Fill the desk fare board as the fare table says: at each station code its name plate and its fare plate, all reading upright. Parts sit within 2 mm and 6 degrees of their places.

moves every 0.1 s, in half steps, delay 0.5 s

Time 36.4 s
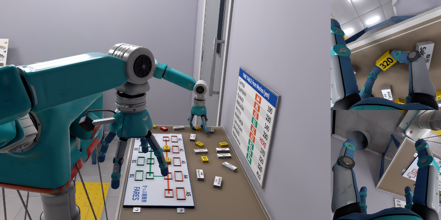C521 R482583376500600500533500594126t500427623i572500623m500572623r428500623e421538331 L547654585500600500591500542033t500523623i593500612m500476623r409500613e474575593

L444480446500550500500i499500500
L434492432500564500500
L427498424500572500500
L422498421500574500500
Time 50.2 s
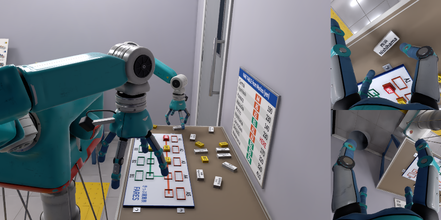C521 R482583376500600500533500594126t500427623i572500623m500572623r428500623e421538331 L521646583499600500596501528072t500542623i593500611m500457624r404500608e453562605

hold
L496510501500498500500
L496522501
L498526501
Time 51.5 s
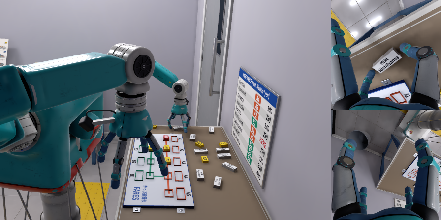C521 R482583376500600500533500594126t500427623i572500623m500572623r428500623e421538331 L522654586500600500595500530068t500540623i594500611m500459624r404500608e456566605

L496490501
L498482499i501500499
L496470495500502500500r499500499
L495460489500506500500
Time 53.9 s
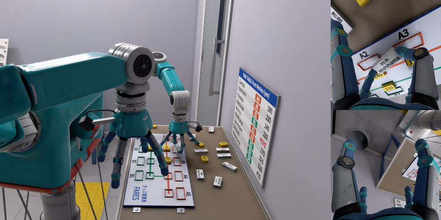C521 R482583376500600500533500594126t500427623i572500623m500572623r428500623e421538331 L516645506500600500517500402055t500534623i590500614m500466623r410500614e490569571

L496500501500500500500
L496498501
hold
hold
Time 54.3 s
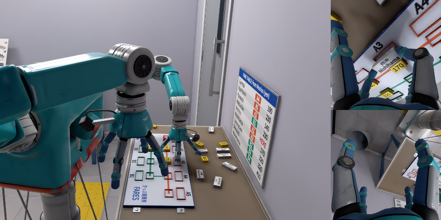C521 R482583376500600500533500594126t500427623i572500623m500572623r428500623e421538331 L515646498500600500500500400055t500534623i590500614m500466623r410500614e492570566

L498506501
L498514501
L496516501
L496514501
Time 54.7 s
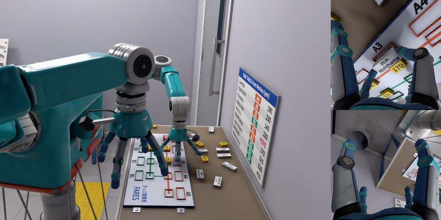C521 R482583376500600500533500594126t500427623i572500623m500572623r428500623e421538331 L515647498500600500500500400055t500534623i590500614m500466623r410500614e492570566

L496510501
L496506501
L498504501
Li502500498m500503500
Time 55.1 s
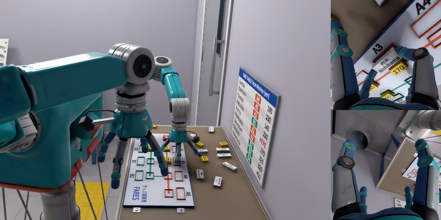C521 R482583376500600500533500594126t500427623i572500623m500572623r428500623e421538331 L515649498500600500500500400055t500534623i590500614m500466623r410500614e493572566

L496500499t500499500i501500499m500501500r499500499
Lt500501500i501500500m500499500r499500500
Lt500503500m500498500
L496498501t500504500m500497500r499500499
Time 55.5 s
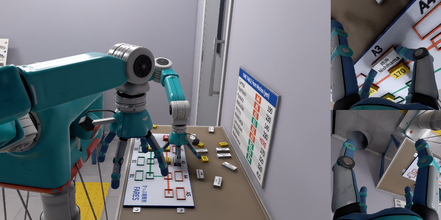C521 R482583376500600500533500594126t500427623i572500623m500572623r428500623e421538331 L516651498500600500501500400055t500534623i590500614m500466623r410500614e493573565

Li501500500m500497500
Lt500503500i503500497r497500498
Li504500496r496500496
Lr496500496
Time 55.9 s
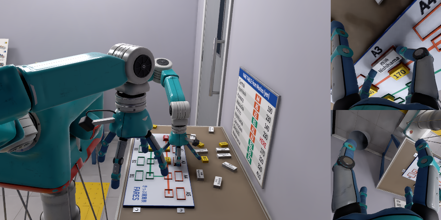C521 R482583376500600500533500594126t500427623i572500623m500572623r428500623e421538331 L515651498500600500501500400058t500535623i589500615m500464623r410500614e493573565

L496492501i506500494r497500497
L496486501i505500495r498500498
L499476502500502500500r498500498
L502470508500506500500t500496500i505500496m500504500r496500496
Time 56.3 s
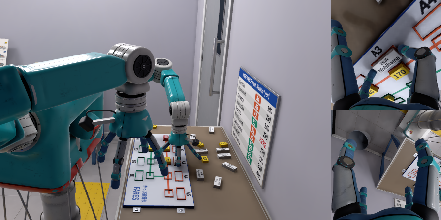C521 R482583376500600500533500594126t500427623i572500623m500572623r428500623e421538331 L515652498500600500500500400064t500539623i590500614m500462623r407500611e493573565

L513470523500514500500t500488500m500512500
L525476541500524500500t500488500m500512500
L540486563500538500500t500498499i502500498m500504499
L549496579500548500500t500497499i499500500m500505499r497500498
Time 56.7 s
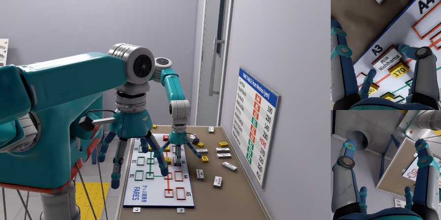C521 R482583376500600500533500594126t500427623i572500623m500572623r428500623e421538331 L516649499500600500500500400065t500539623i592500613m500461623r409500613e493572566

L556498590500554500500t500498500i501500499m500502500r496500496
L557498591502556499500t500496500i500500499m500504500r498500498
L557500591502556499500i501500499r500500499
L555504586499554498500t500499500i503500497m500501500r498500498
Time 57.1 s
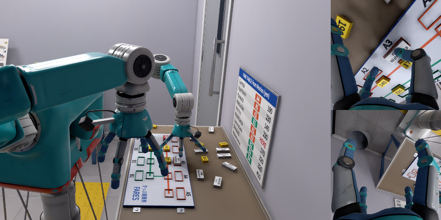C521 R482583376500600500533500594126t500427623i572500623m500572623r428500623e421538331 L522644507500600500482500402044t500529623i596500609m500471623r408500612e490569572

L545508572499546498500t500498500i503500497m500503500r499500500
L534506557502536499500t500501500i504500496m500499500r498500498
L519504534502522499500t500500501
L507502515500512500500
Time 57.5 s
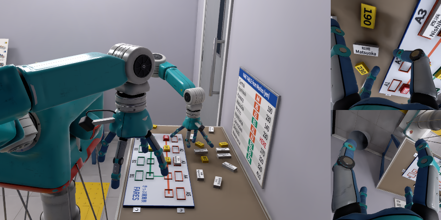C521 R482583376500600500533500594126t500427623i572500623m500572623r428500623e421538331 L535645526500600500445500417039t500526623i592500612m500474623r406500610e485570580

L499500504
Lr500500501
Lr499500500
hold
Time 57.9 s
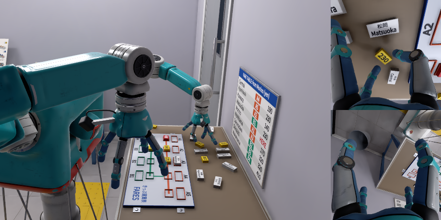C521 R482583376500600500533500594126t500427623i572500623m500572623r428500623e421538331 L543646538500600500425500434038t500526623i592500612m500475623r405500609e483572582

L496500501
L496510501e519512473
L496522501
L498522501
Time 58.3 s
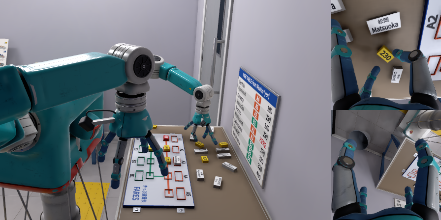C521 R482583376500600500533500594126t500427623i572500623m500572623r428500623e421538331 L544647539500600500424499436039t500526624i592500612m500474623r403500608e483572582

L496522501
L496518501
L496512499t500495499m500503500
L496504499t500487499m500511500
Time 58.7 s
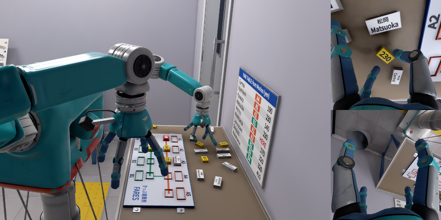C521 R482583376500600500533500594126t500427623i572500623m500572623r428500623e421538331 L544649539500600500424499436039t500526624i592500612m500474623r403500608e484573582

Lt500487500
Lt500495500m500511500
Lm500501500
Lt500498498i503500497m500503498r502500501
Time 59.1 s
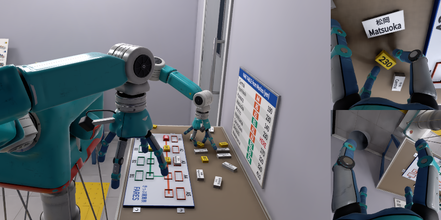C521 R482583376500600500533500594126t500427623i572500623m500572623r428500623e421538331 L544654539500600500424499436037t500525623i592500612m500474623r403500608e484575581

Li502500498r503500502
L496490501t500495498i501500499m500505498r503500502
L496482499r503500503
L495468497499496498500
L493460492499492498500i502500498r503500503
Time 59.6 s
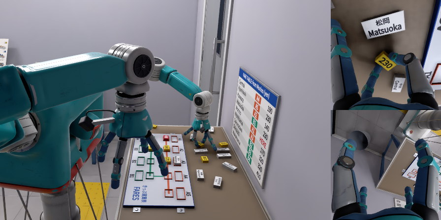C521 R482583376500600500533500594126t500427623i572500623m500572623r428500623e421538331 L544654539500600500424500436022t500517624i592500612m500482624r403500608e484575581

L486460473500480500500t500497499r501500501
L477468451501464502500
L467482426500446500500
L461492412500432500500
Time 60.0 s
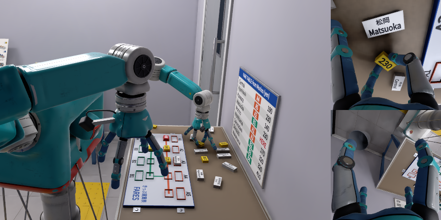C521 R482583376500600500533500594126t500427623i572500623m500572623r428500623e421538331 L544652539500600500424500435021t500515623i591500613m500481624r407500611e484573582

L455498401500424500500
L454498397500420500500
L454498395500418500500
L454498395498418501500e538506418
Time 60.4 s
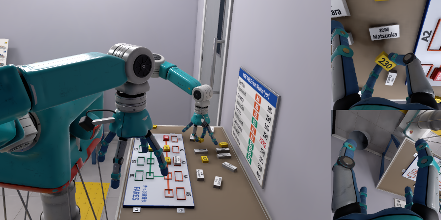C521 R482583376500600500533500594126t500427623i572500623m500572623r428500623e421538331 L541645531500600500438500421021t500515623i589500615m500481624r408500613e485570579

L454498395498420501500e533508415
L454498395500420500500
L456496394500418500500
L454498397500418500500
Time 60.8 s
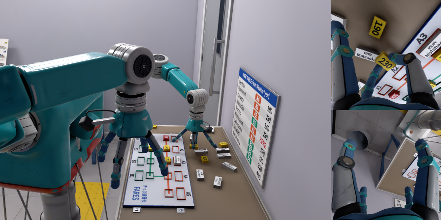C521 R482583376500600500533500594126t500427623i572500623m500572623r428500623e421538331 L532644510500600500490500401021t500515623i589500615m500481624r408500613e491570568

L454498397498418501500
L454500397498418501500
L454500397499420498500
L456504403499424498500
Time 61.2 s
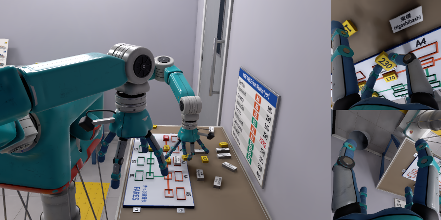C521 R482583376500600500533500594126t500427623i572500623m500572623r428500623e421539331 L522644487500600500547500412021t500515623i589500615m500481624r408500613e497569552

L463506417500436500500
L471508438498450501500
L481504464498468501500
L489502484500486500500
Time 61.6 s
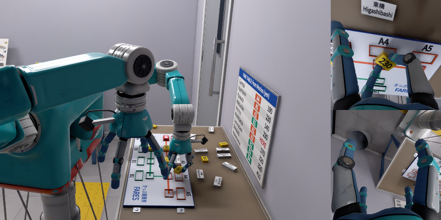C521 R482583376500600500533500594126t500427623i572500623m500572623r428500623e421539331 L513645465500600500589500455021t500515623i589500615m500481624r408500613e498570532

L494500495500494500500
L496498499
hold
hold
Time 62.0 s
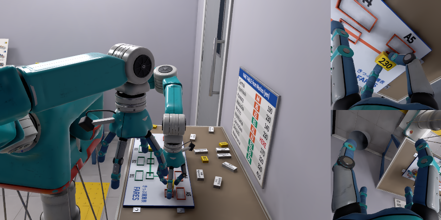C521 R482583376500600500533500594126t500427623i572500623m500572623r428500623e421539331 L506646448500600500600500496021t500515623i589500615m500481624r408500612e497572518

hold
L498506501
L498514501
L498516501
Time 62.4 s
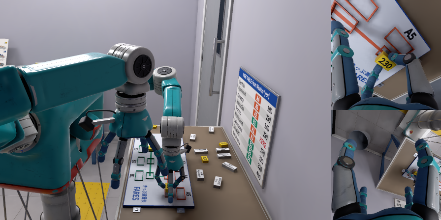C521 R482583376500600500533500594126t500427623i572500623m500572623r428500623e421539331 L506647447499600500600501501021t500515623i589500615m500481624r408500613e497572517

L496512501
L496510501
L496508501
L496504501
Lt500498499i503500498m500504498
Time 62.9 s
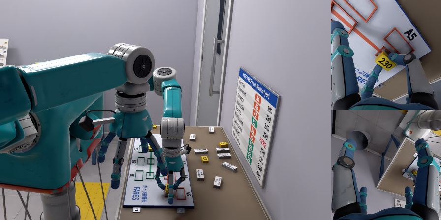C521 R482583376500600500533500594126t500427623i572500623m500572623r428500623e421539331 L506649447499600500600501500021t500515623i589500615m500481624r408500612e497574517

Lt500499500i501500499m500502499
L496500501t500501500i500500501m500499500
Lt500503500m500498500
Lt500504500m500497500
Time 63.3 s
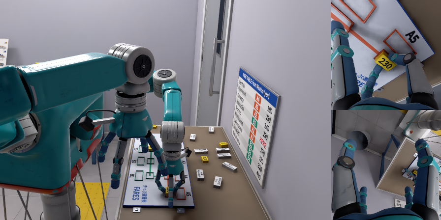C521 R482583376500600500533500594126t500427623i572500623m500572623r428500623e421539331 L506651447499600500600501500021t500515623i589500615m500481624r408500612e497575517

Lt500505500m500496500
Lt500507500i504500497r498500498
Lt500505500r497500497
Li507500494r497500497
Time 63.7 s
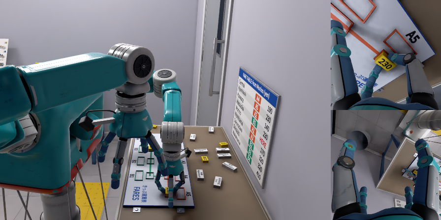C521 R482583376500600500533500594126t500427623i572500623m500572623r428500623e421539331 L506651447499600500600501500023t500516623i590500614m500480624r408500612e497575517

Lt500503500i504500497
Li503500497m500500499
L498494501t500504501i503500497
L499486502i503500497
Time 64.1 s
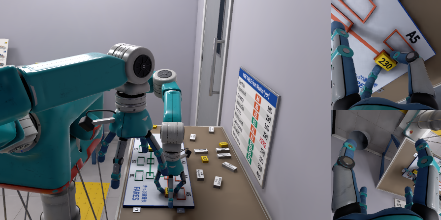C521 R482583376500600500533500594126t500427623i572500623m500572623r428500623e421539331 L506651447499600500600501500032t500521623i589500614m500476624r408500612e497575517

L497476505500498500500t500500501
L501472510500492500500t500504500m500495500
L515472529500478500500t500506499m500492500
L528478550500462500500
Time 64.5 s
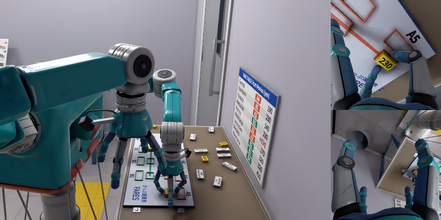C521 R482583376500600500533500594126t500427623i572500623m500572623r428500623e421539331 L506651447499600500600500500035t500524623i594500611m500476623r409500613e496575517

L543486575500442500500t500503500
L555494594500426500500
L563498604500418500500
L564498608500416500500
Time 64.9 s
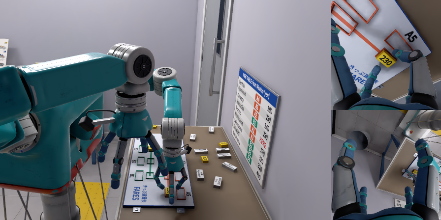C521 R482583376500600500533500594126t500427623i572500623m500572623r428500623e421539331 L507647448499600500600501505040t500527623i596500608m500474623r409500613e497572520

L564498608500416500500
L564500608500416500500
L563502606502416499500
L560504601502420499500e494510529
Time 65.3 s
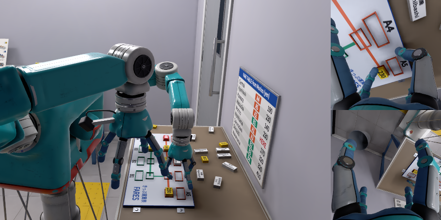C521 R482583376500600500533500594126t500427623i572500623m500572623r428500623e421539331 L518645465499600500587501549050t500532623i596500608m500468623r409500613e499569537

L549506586500432500500
L539504566500448500500
L520506540500468500500
L508502519500484500500
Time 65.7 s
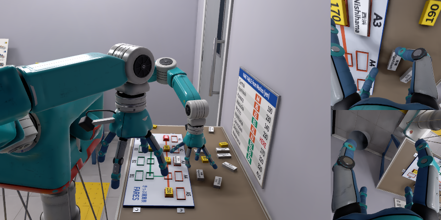C521 R482583376500600500533500594126t500427623i572500623m500572623r428500623e421539331 L533645488499600500541501591050t500532623i596500608m500468623r409500613e497569553

L500500506
hold
L496496501
hold
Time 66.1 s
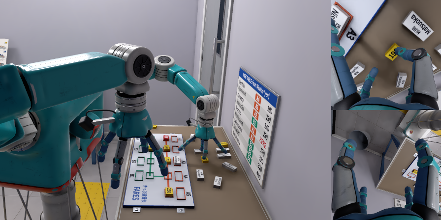C521 R482583376500600500533500594126t500427623i572500623m500572623r428500623e421538331 L544646505499600500495500600050t500532623i596500608m500468623r409500613e495569559

L496496499501500498500
hold
L496504499
L494516500
L494524500
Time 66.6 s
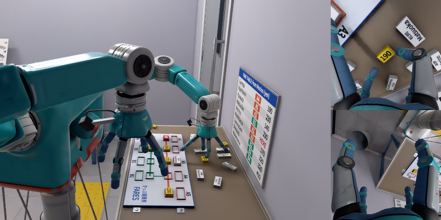C521 R482583376500600500533500594126t500427623i572500623m500572623r428500623e421538331 L545647506499600500491500600050t500532623i596500608m500468623r409500613e495569559

L494524500
L496520501
L496514501
L496508501t500491500m500508500r495500496
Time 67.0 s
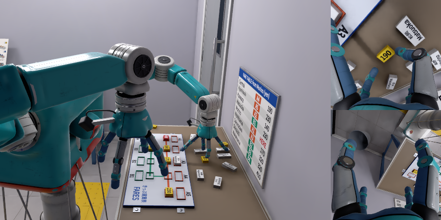C521 R482583376500600500533500594126t500427623i572500623m500572623r428500623e421538331 L545648506500600500491500600050t500532623i596500608m500468623r409500613e495570559

Lt500488500m500511500
Lt500488500m500512500
Lt500497499i499500501m500504499r498500498
Lt500499499i497500503m500503499r501500500
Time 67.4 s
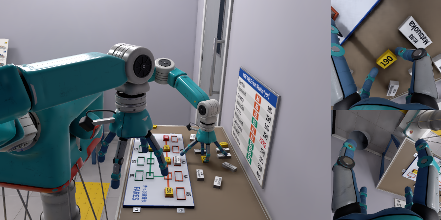C521 R482583376500600500533500594126t500427623i572500623m500572623r428500623e421538331 L544653506500600500491500600050t500532623i596500608m500468623r409500613e495573558

Li496500503m500503498r502500501
L496492501t500496499i495500504m500504499r501500501
L496486501
L494474500
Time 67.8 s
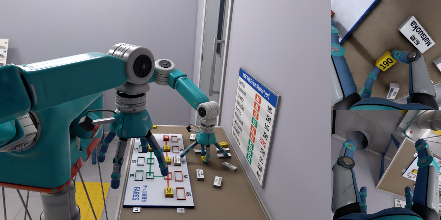C521 R482583376500600500533500594126t500427623i572500623m500572623r428500623e421538331 L544654506500600500491500600033t500522624i596500608m500476624r405500609e495573558

L493462498500504500500
L490458495500514500500
L483464491500530500500
L476474482500548500500
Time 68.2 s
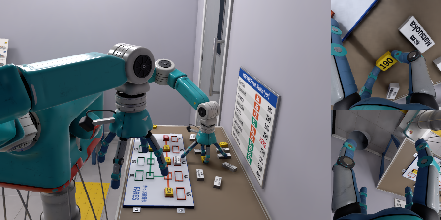C521 R482583376500600500533500594126t500427623i572500623m500572623r428500623e421538331 L544653506500600500491500600033t500522623i592500612m500476623r409500613e495572558

L470488476500566500500
L464496471500578500500
L462498470500582500500
L462498470502584499500
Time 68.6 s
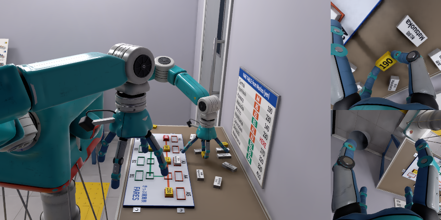C521 R482583376500600500533500594126t500427623i572500623m500572623r428500623e421538331 L543646505500600500499500600033t500522623i591500613m500475623r407500611e495568559

L462498470502584499500
L461498468500584500500
L462498470500584500500
L460498470500584500500
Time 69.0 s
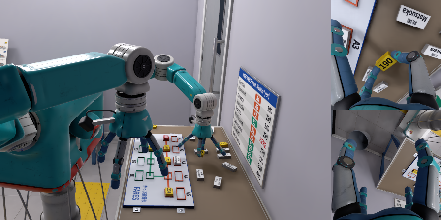C521 R482583376500600500533500594126t500427623i572500623m500572623r428500623e421538331 L537644500499600500548500588033t500522623i591500613m500475623r407500611e495568559

L462498470500584500500
L462498470500584500500
L462498470500586500500
L462498470500586500500e509508466
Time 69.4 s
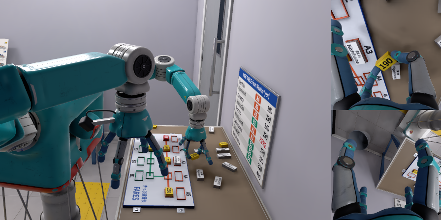C521 R482583376500600500533500594126t500427623i572500623m500572623r428500623e421538331 L530644493500600500590500543033t500522623i591500613m500475623r407500611e496568556

L461498468500584500500
L462498470499584498500
L462498470499584498500
L462500470500584500500
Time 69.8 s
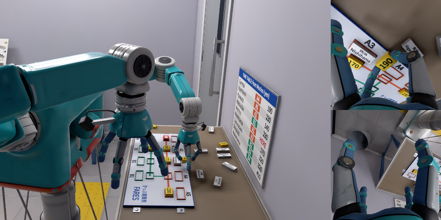C521 R482583376500600500533500594126t500427623i572500623m500572623r428500623e421538331 L522644487500600500598500481033t500522623i591500613m500475623r407500611e496569553

L464502469500582500500
L467506472500574500500
L471508480500560500500
L479508485500542500500
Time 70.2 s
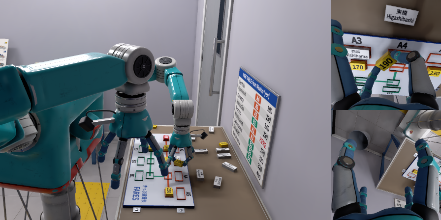C521 R482583376500600500533500594126t500427623i572500623m500572623r428500623e421538331 L514644480500600500568500426033t500522623i591500613m500475623r407500611e497569549

L487504491500522500500
L493500498500510500500
L496498501
hold
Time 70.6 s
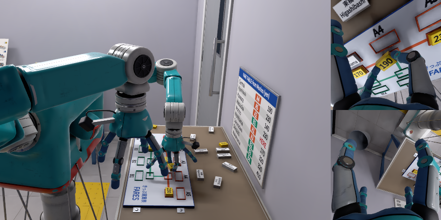C521 R482583376500600500533500594126t500427623i572500623m500572623r428500623e421538331 L508645474500600500516500401033t500522623i591500613m500475623r407500611e498570544

hold
L496508499
L496516499
L496518501
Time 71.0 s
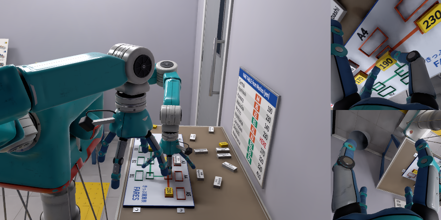C521 R482583376500600500533500594126t500427623i572500623m500572623r428500623e421538331 L506646472500600500500500400033t500522623i591500613m500475623r407500611e498571543

L498514501t500498499i499500501m500505498
L498510501
L496506499
L496504499
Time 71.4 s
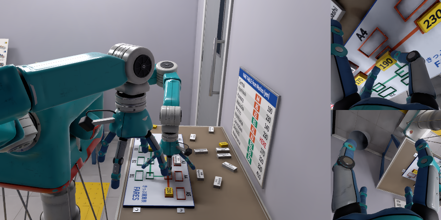C521 R482583376500600500533500594126t500427623i572500623m500572623r428500623e421538331 L505648472500600500501500400033t500522623i591500613m500475623r407500611e498572542

Lm500503499
Lt500499500m500501500
Lt500501500m500499500
Lt500502500m500498500
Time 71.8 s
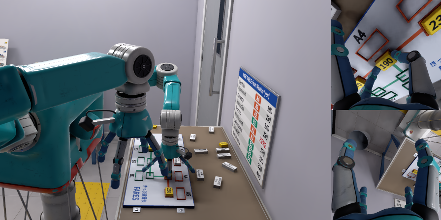C521 R482583376500600500533500594126t500427623i572500623m500572623r428500623e421538331 L506651472500600500501500400033t500522623i590500614m500476623r407500611e498574542

Lt500503500m500496500
L496498501t500504500m500495500
Lt500506500i503500497r498500499
Li505500496r498500498
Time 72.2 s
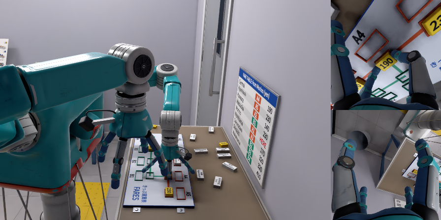C521 R482583376500600500533500594126t500427623i572500623m500572623r428500623e421538331 L506651472500600500501500400034t500523624i590500614m500476623r407500611e498574542

Li505500496r497500498
Li504500497r497500497
hold
L496494501i501500499
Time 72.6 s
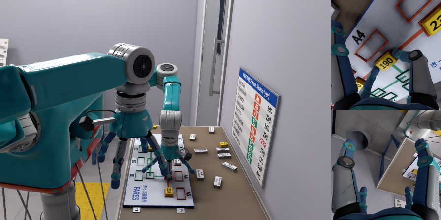C521 R482583376500600500533500594126t500427623i572500623m500572623r428500623e421538331 L506651472500600500501500400043t500528624i590500613m500471623r407500611e498574542

L498486501
L500476500
L509470502t500503500i502500498m500496500
L531470507500502500500t500512500m500488500
